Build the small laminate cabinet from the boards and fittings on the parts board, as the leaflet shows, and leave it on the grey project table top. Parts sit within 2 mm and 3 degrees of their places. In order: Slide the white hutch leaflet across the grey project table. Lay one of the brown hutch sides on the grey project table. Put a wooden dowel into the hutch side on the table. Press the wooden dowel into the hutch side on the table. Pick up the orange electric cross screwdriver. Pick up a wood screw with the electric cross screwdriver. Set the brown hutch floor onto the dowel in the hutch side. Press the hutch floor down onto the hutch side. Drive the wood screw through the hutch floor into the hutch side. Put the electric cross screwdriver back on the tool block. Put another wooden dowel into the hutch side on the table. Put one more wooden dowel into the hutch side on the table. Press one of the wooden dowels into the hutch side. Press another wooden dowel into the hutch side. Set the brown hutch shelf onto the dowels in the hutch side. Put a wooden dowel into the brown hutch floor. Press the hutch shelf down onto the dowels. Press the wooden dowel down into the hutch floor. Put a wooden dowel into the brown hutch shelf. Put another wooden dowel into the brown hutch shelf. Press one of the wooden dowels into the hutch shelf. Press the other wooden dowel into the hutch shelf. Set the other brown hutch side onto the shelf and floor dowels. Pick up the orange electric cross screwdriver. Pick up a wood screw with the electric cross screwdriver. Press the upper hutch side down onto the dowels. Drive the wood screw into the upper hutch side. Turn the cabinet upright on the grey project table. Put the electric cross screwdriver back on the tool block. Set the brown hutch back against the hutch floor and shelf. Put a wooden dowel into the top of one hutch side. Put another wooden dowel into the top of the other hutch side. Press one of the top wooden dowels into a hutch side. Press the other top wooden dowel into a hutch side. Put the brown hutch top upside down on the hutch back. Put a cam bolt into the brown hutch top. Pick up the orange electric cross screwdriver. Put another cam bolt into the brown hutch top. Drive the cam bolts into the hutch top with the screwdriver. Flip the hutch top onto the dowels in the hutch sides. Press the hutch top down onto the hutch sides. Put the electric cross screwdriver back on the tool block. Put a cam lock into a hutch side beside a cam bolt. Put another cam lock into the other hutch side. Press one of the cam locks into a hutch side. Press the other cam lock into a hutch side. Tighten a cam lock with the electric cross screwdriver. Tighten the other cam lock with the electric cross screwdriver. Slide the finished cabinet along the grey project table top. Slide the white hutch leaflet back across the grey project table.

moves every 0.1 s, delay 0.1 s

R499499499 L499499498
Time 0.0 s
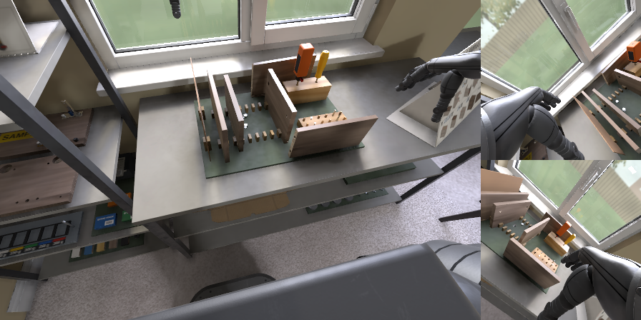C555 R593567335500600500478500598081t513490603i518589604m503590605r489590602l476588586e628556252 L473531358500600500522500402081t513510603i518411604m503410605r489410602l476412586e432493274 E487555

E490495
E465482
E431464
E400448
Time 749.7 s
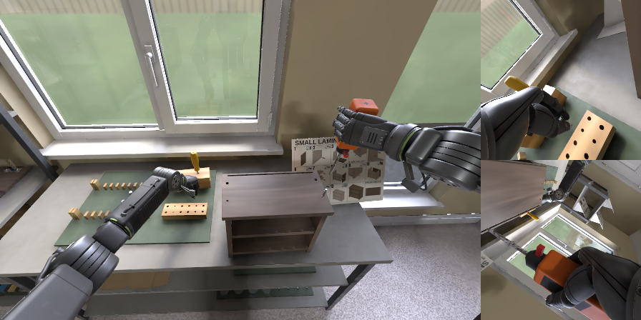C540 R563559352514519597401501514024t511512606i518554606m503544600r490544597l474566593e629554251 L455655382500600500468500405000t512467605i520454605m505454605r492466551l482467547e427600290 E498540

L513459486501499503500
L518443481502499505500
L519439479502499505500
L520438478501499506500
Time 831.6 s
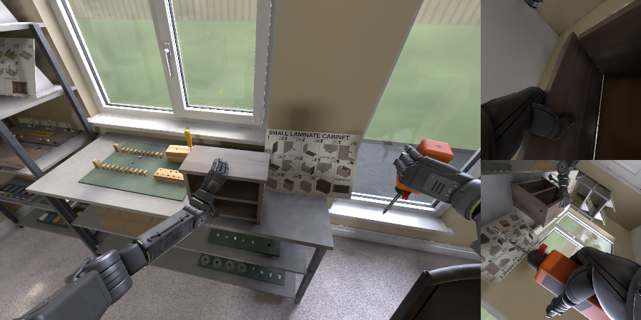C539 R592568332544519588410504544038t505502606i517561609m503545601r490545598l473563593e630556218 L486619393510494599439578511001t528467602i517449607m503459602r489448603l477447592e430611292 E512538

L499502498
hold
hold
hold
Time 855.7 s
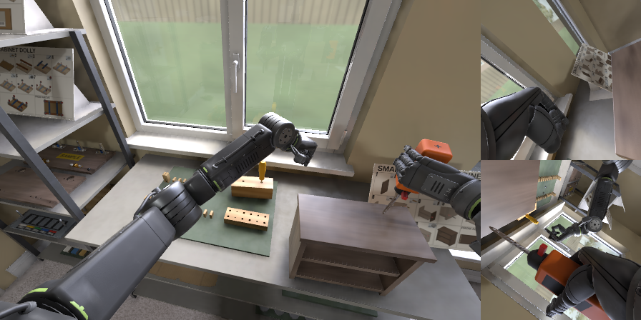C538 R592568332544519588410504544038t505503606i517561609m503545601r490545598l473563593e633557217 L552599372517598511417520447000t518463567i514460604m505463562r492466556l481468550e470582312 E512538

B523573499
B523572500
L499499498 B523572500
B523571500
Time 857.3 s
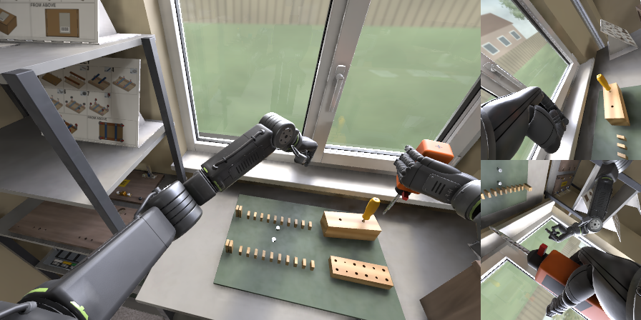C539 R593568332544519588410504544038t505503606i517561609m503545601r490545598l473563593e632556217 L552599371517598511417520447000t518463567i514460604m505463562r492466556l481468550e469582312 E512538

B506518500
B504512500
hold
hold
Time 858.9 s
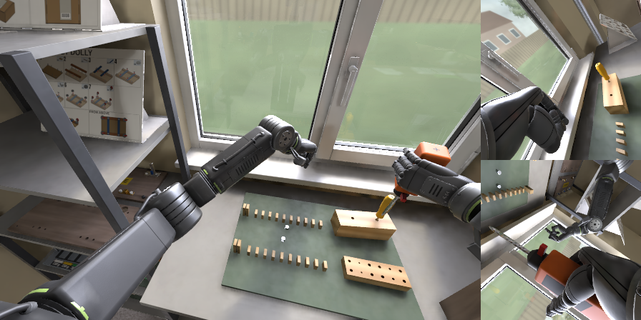C538 R592570332544519588410504544038t505503606i517561609m503545601r490545598l473563593e630556218 L552601372517598511417520447000t518463567i514460604m505463562r492466556l481468550e466582313 E512538

R499520498e500525502 L499520498e502523501
R499515499e500522502 L499515499e502518501
hold
R498502499
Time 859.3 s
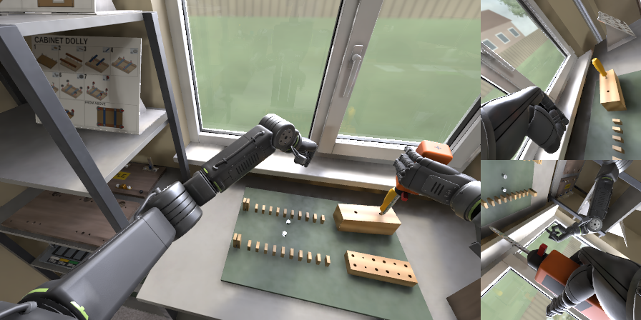C538 R593569332544519588410504544038t505503606i517561609m503545601r490545598l473563593e630556218 L552599372517598511417520447000t518463567i514460604m505463562r492466556l481468550e467582314 E512538

hold
L498499498
hold
hold
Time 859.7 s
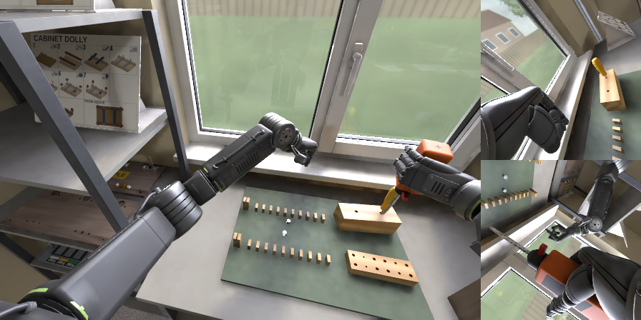C538 R592568332544519588410504544038t505503606i517561609m503545601r490545598l473563593e630557219 L552599372517598511417520447000t518463567i514460604m505463562r492466556l481468550e467582314 E512538

E498500
E481503
E453508
E425513
E413515
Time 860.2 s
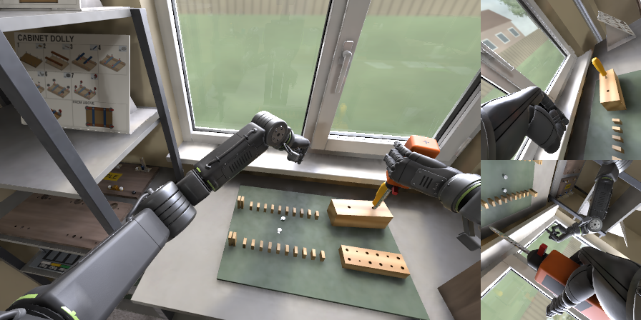C539 R586568338538519590408504538038t505503606i517561609m503545601r490545598l473563593e630557227 L543599375516598512421520442000t518463567i514460604m505463562r492466556l481468550e461582311 E508539

E423513
E450508
hold
hold
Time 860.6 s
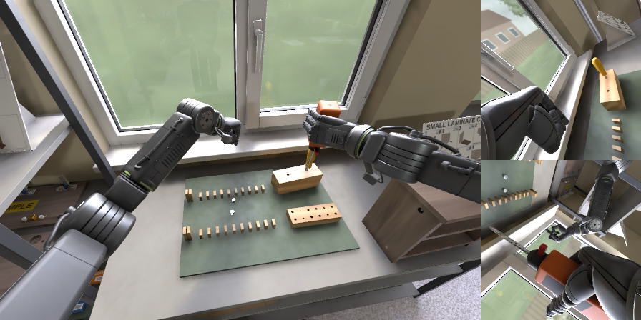C542 R546567359508519598400504507038t505503606i517561609m503545601r490545598l473563593e624555269 L494598381511598516444520420000t518463567i514460604m505463562r492466556l481468550e437581295 E490542

hold
hold
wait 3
Lt500500510i499490503m500500506
Lt498510528i500473504m499495522
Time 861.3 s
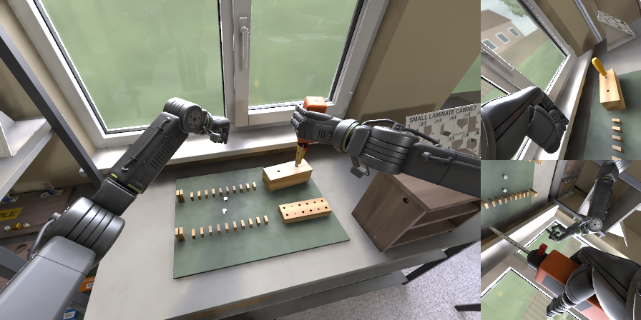C543 R542567361504519598400504504038t505503606i517561609m503545601r490545598l473563593e623555273 L489598381511598517446520418000t518463568i514460605m505463563r492466556l481468550e435581293 E488542

Lt496533535i503460501m499474537
Lt496543525i504463498m498454534l501500500
Lt497537508i505475496m499459519
Li504487497m503474504
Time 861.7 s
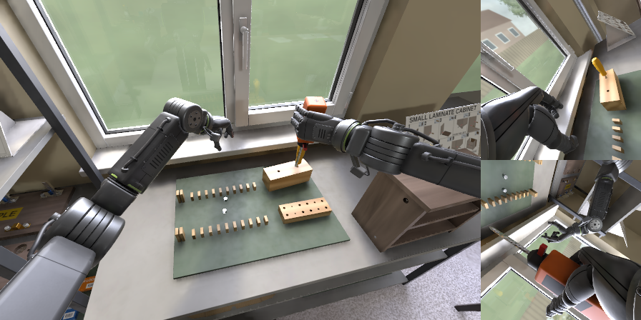C543 R542567361505519598400504504038t505503606i517561609m503545601r490545598l473563593e623555273 L489598381511598517446520418061t513498606i517420607m503430604r492466556l482468550e435581293 E488542

Lm502487500
Lt500503499
hold
hold
R498512514499496500500 L502519492497494501500t500491502i500504501m501504500
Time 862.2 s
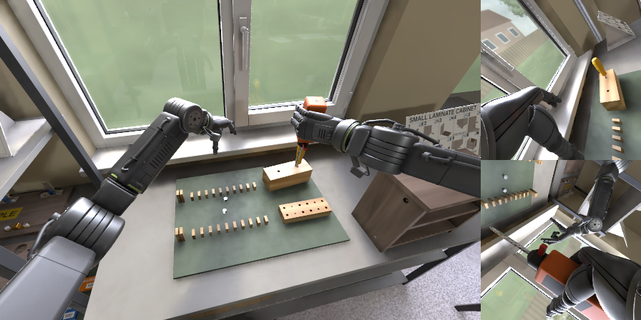C543 R542567361504519598400504504038t505503606i517561609m503545601r490545598l473563593e623555273 L489598381511598517446520418081t513510603i520411604m505411606r492466556l482468550e435581293 E488542

R496527529498493499500 L505538486494488503500t500486502i500509501m501509500
R495539542497489499500 L506555480492484504500t500485501i500513501m500511500
R494544546496488499500 L505560478492483504500t500489500i500511500m500511500
R494544546497488499500 L502561475493483503500t500491500i500510500m500511500
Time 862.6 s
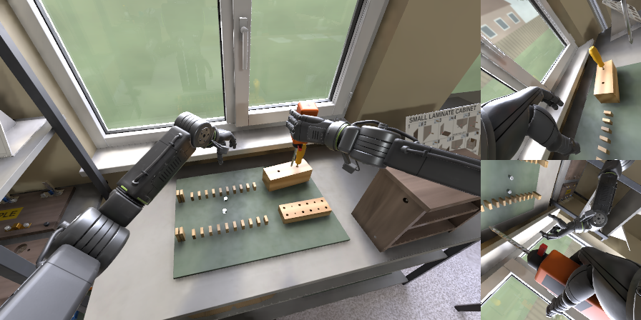C542 R541576371497521598400505495038t505503606i517561609m503545601r490545598l473563593e621557278 L491610376506599511457513411061t513496605i520423606m505421606r492466556l482468550e436585291 E488542

R494542545497489499500 L499560473494484503500t500489500i500510500m500512500
R495541545498489499500e466478546 L495559471494485502500t500489500i500510500m500512500
R497540545497489499500e460482548 L493558471495486502500t500500499i500504500m500505500
R497537541497490498500e459490543 L491552472496488501500t501486497i499507499m500508498r500500499l500499499
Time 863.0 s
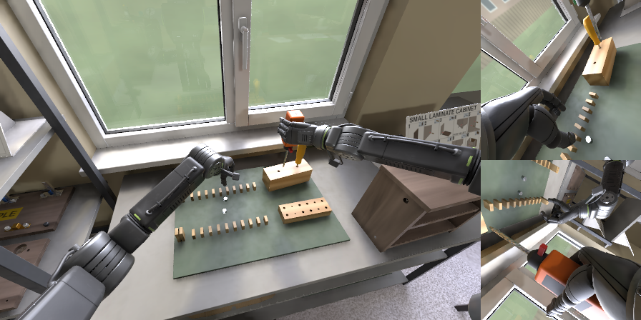C543 R539591386483524596402504482038t505503606i517561609m503545601r490545598l473563593e612554291 L490630368502600505474505404036t513484605i520435606m505435606r492466556l482468550e437596285 E488542

R497533535497491498500e460499538 L492544475496490501500t500499500i500504500m500503500r500500499l500499500
R497524526498493498500e466502529 L492532480497493501500t500499500i500502500m500502500r499500500
R497517518499495499500 L494523485498495501500t501482495i499512497m500511497r500500499l500500499
R498509510 L496513490t500501500i500501500m500501500r500500501l500501500
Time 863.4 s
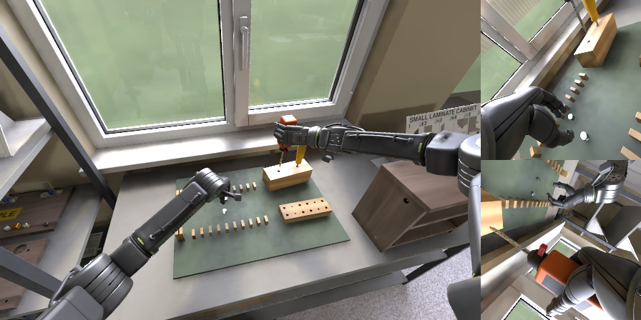C543 R538602398474527593404505472038t505503606i517561609m503545601r490545598l473563593e600553303 L488645360500600501484501401028t513480604i520440606m505439605r491466555l482467550e436605278 E488542

R499504504 L498507494t499504501
L499502497500499500500t499510502r500500501
R499499499 L499500498
hold
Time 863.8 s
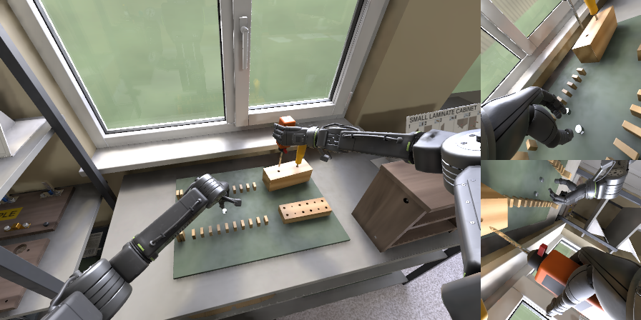C543 R538604400473527592405505470038t505503606i517561609m503545601r490545598l473563593e597554306 L487647358500600500486500401027t512480604i520441606m505440605r492466556l482468550e435607276 E488542

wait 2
R499501498499499499500
R499504498
R498506498
R499507498500499499500
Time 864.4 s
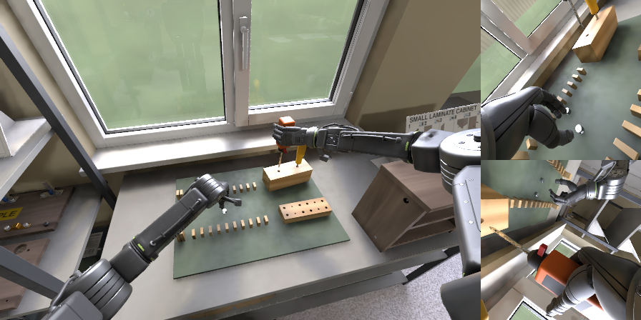C543 R538605400472528592405506470038t505503606i517561609m503545601r490545598l473563593e596554306 L487647358500600500487500401028t512481604i520441606m505440605r492466556l482468550e435607276 E488542

R499507498500499499500
R499506498
hold
hold
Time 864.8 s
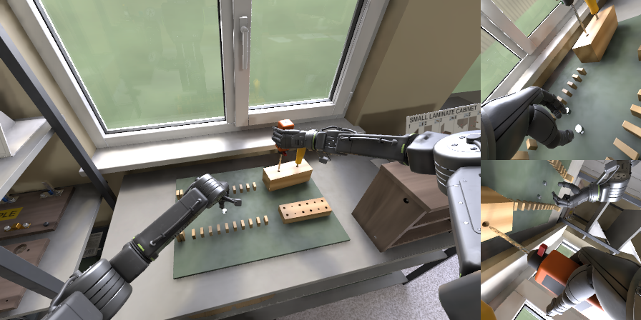C543 R537608400471528592405506469038t505503606i517561609m503545601r490545598l473563593e595556307 L487647358500600500487500401028t512481604i520441606m505440605r492466556l482468550e435607276 E488542

R499499498
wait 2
R499500498
R499501498499499500500
R499503498
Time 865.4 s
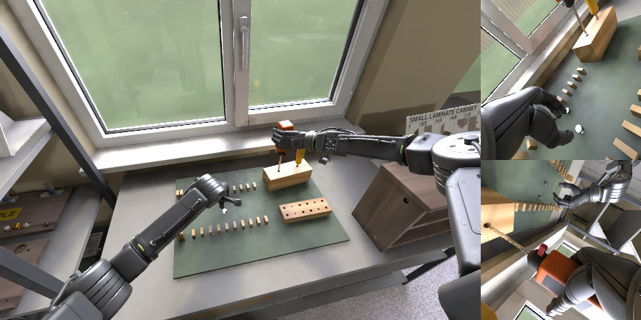C543 R537608400471528592405506469038t505503606i517561609m503545601r490545598l473563593e595556307 L487647358500600500487500401028t512481604i520441606m505440605r492466556l482468550e435607276 E488542

R499503498
R499504498
R499504498
R500504498
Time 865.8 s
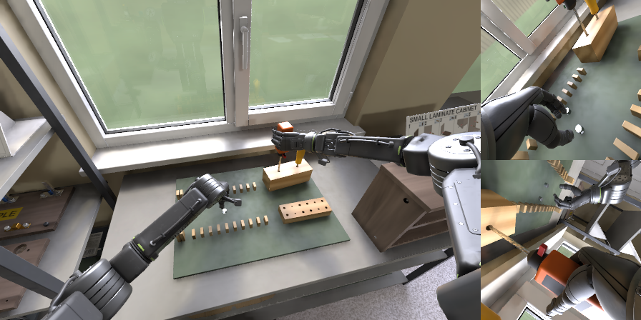C543 R537610400471529591406506468038t505503606i517561609m503545601r490545598l473563593e594557308 L487647358500600500487500401028t512481604i520441606m505440605r492466556l482468550e435607276 E488542

R500503498
R499502498
hold
hold
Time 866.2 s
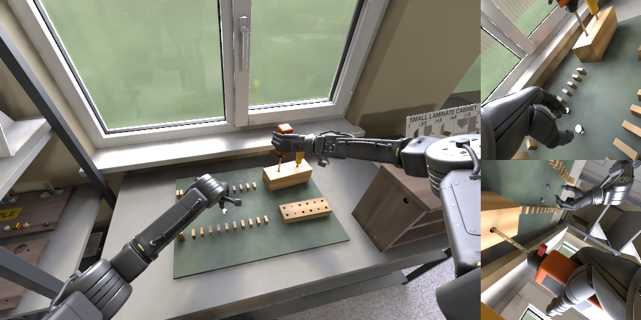C543 R537612400471529591406506468038t505503606i517561609m503545601r490545598l473563593e594558308 L487647358500600500487500401028t512481604i520441606m505440605r492466556l482468550e435607276 E488542

hold
R499506498
R499514499
R500522498
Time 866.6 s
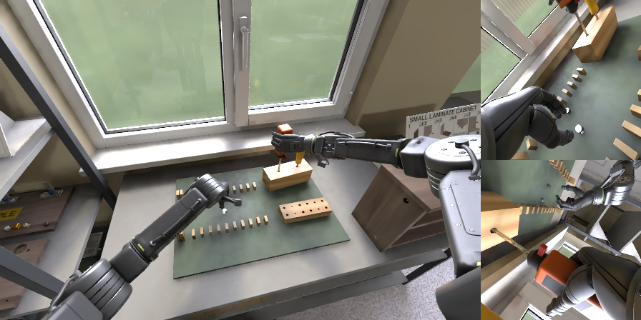C543 R537612400471529591406506468038t505503606i517561609m503545601r490545598l473563593e594558308 L487647358500600500487500401028t512481604i520441606m505440605r492466556l482468550e435607276 E488542

R500524498
R499522498
R499518498
R499515498
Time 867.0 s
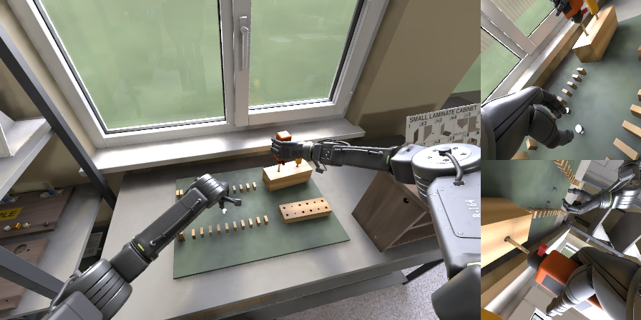C543 R537620400470529591406506467038t505503606i517561609m503545601r490545598l473563593e591564309 L487647358500600500487500401028t512481604i520441606m505440605r492466556l482468550e435607276 E488542

R499511498
R499506498
hold
hold
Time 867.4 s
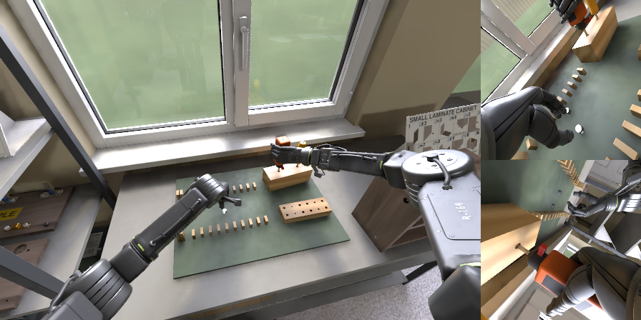C543 R537625400470529591406506467038t505503606i517561609m503545601r490545598l473563593e590567309 L487647358500600500487500401028t512481604i520441606m505440605r492466556l482468550e435607276 E488542

hold
R499499498t499513501i500486498m501492495r501493497
Rt500504501i500495500m500497499r500497499
Rt500499500i499500500m499500500r500501500l500501500
Ri499501500m500501499l500502500
Rt500503501i499501500m500501499r500501499l500502500
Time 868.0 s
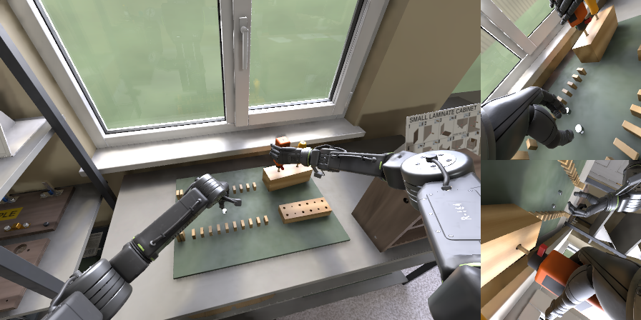C543 R537625400471529591406506468045t505497605i517563609m503546602r490547599l473563593e589567309 L487647358500600500487500401028t512481604i520441606m505440605r492466556l482468550e435607276 E488542

Rt500502500i500501499m501501499r500501499l500503500
Rt501501500i500504498m500507500r500507501l500505500
Rt505497500i500507495m500523502r499520503l501516496
Rt507493499i501512495m500534502r500528502l501517495
